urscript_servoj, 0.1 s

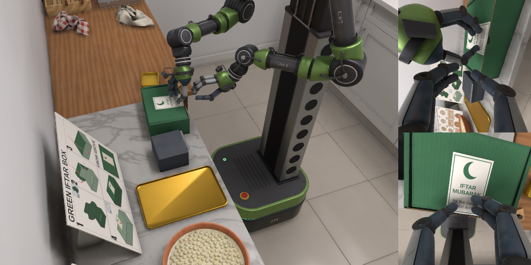R joints -26 -1 99 31 -77 100, 457 0 924, 23 -5 -97, 16 -98 9, 24, tips 0 -22 145, 12 20 146, -12 20 146. L joints -47 -30 116 -21 -64 45, 391 64 971, 93 -11 -34, -34 4 -94, 21, tips 0 20 146, 12 -18 146, -12 -18 146. Torso joints 775. Base. Camera 753 1055 1837, -24 -65 -72, -94 35 0
servoj([-0.4516, -0.0230, 1.7227, 0.5369, -1.3494, 1.7432]) # right
rq_move(206) # right
set_thumb([0.000, -0.022, 0.145]) # right
set_index([0.012, 0.020, 0.146]) # right
set_middle([-0.012, 0.020, 0.146]) # right
servoj([-0.8139, -0.5229, 2.0328, -0.3601, -1.1193, 0.7878]) # left
rq_move(212) # left
set_thumb([0.000, 0.020, 0.146]) # left
set_index([0.012, -0.018, 0.146]) # left
set_middle([-0.012, -0.018, 0.146]) # left
set_torso([0.775])
set_base([0.000, 0.000, 0.0000])

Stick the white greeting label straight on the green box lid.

servoj([-0.4439, -0.0141, 1.6914, 0.5488, -1.3376, 1.7279]) # right
servoj([-0.8104, -0.5213, 2.0309, -0.3584, -1.1183, 0.7848]) # left
set_thumb([0.000, 0.021, 0.146]) # left
set_middle([-0.012, -0.019, 0.146]) # left
set_base([0.000, 0.000, -0.0001])
